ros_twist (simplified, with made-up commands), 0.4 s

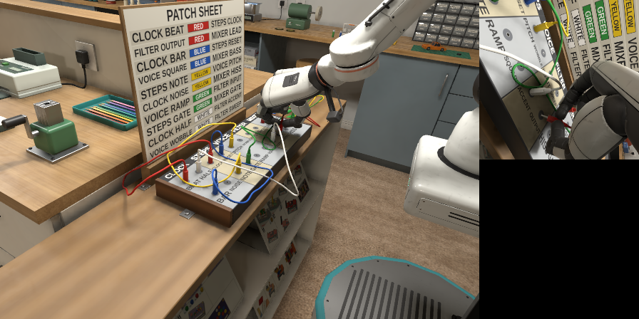R 526 66 61, 15 -53 -83, 97 26 1, 0, tips 25 53 155, 26 78 157, 10 64 90, -14 61 80, -31 59 73. Base. Camera 245 830 421, 40 -76 -51, -87 -50 6

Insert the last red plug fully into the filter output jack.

twist: {linear: {x: -0.004, y: 0.022, z: 0.004}, angular: {x: -0.23, y: -0.06, z: 0.00}}
gripper: {position: 0.000}
thumb: {thumb_x: 0.000, thumb_y: 0.000, thumb_z: 0.000}
index: {index_x: 0.001, index_y: -0.002, index_z: 0.000}
middle: {middle_x: 0.000, middle_y: 0.000, middle_z: 0.000}
ring: {ring_x: 0.000, ring_y: 0.000, ring_z: 0.000}
little: {little_x: 0.000, little_y: 0.000, little_z: 0.000}
cmd_vel: {linear: {x: 0.000, y: 0.000}, angular: {z: 0.000}}
